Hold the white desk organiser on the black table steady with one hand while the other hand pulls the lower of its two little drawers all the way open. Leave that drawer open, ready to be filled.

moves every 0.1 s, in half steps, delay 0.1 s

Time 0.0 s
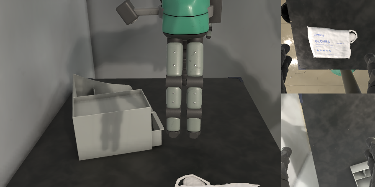C525 R549557495500600500486500401126t500425646i512574647m488574647e606460487 L514545344500600500514500599126t500575645i512426647m488426647e575458345

hold
R499502496499504498500 L497502505
R499504488498510499500 L491504513501498502500
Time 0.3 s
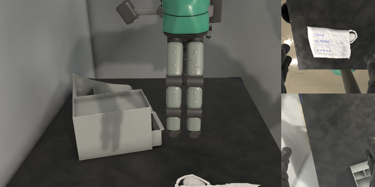C525 R549557495500600500485500401126t500425646i512574647m488574647e605460487 L514545344500600500514500599126t500575645i512426647m488426647e575458345

R495508474497518497500 L482506527501496504500
R491512459497526495500 L474508544502494508500
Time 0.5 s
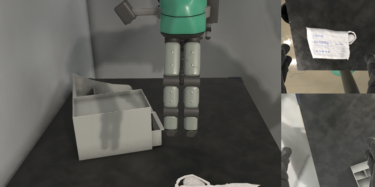C525 R549558492501600499479499402126t500425646i512574647m488574647e604460486 L512546347499600500513500599126t500575645i512426647m488426647e574459346

R488516445495532495500 L466510559503492510500
R487518435495534495500 L461512570503490510500
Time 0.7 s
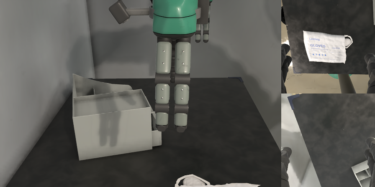C525 R548560486503600497467498405126t500425646i512574647m488574647e602461483 L508547353495600501510499600126t500575645i512426647m488426647e573460350

R485520427495534495500 L456514578503490512500
R484522424494534493500 L453514583504490514500
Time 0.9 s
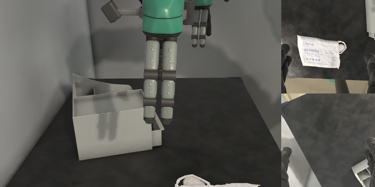C525 R547562479505600495456497410126t500425646i512574647m488574647e599462479 L504548361492600502506499600126t500575645i512426647m488426647e570463355

R484526424492534494500 L452516583504488514500
R484528424492534494500 L452520583504488514500
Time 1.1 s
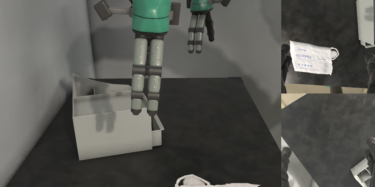C525 R545565470506599492445497417126t500425646i512574647m488574647e596464474 L498550370487599502502498600126t500575645i512426647m488426647e568466360

R482526424493534496500 L452522585504488514500
R482524424495534495500 L452520583504488514500
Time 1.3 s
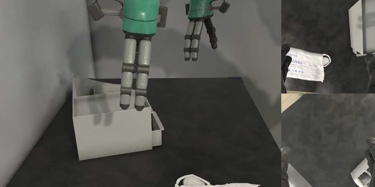C525 R543568462507599488434496425126t500425646i512574647m488574647e593466470 L493552379483598502498497600126t500575645i512426647m488426647e566469366

R482526424495534495500 L452520583504490515500
R482528422492534494500 L453524583504490515500
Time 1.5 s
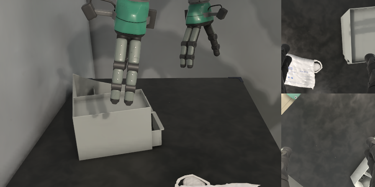C525 R541570454507599486425496434126t500425646i512574647m488574647e590468466 L488554388478598503494496600126t500575645i512426647m488426647e564473372

R481530426492536494500 L453524583504488514500
R481534428492534494500 L451524581504488514500
